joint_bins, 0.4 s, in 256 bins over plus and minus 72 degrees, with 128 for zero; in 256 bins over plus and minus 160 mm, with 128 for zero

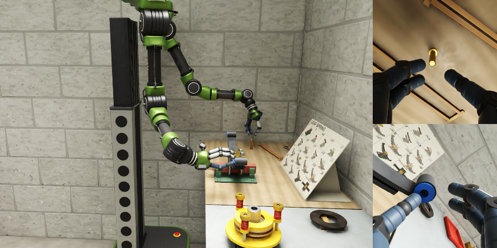R joints 67 -8 81 61 -81 -69, 425 -464 1013, 100 0 6, -5 -50 86, 35, tips 0 -27 146, 12 26 147, -12 25 147. L joints 6 20 66 36 -66 115, 627 219 949, 0 0 -100, 65 -76 0, 25, tips 0 21 145, 12 -20 146, -12 -20 146. Torso joints 830. Base. Camera 305 -1637 1435, -5 97 -23, 100 6 1

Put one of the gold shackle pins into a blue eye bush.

138 126 130 126 120 123 71 128 129 128 128 128 128 128 128 128 128 128 128 128 128 128 51 128 128 128 128 128 128 128 128 128 128 128 128 128
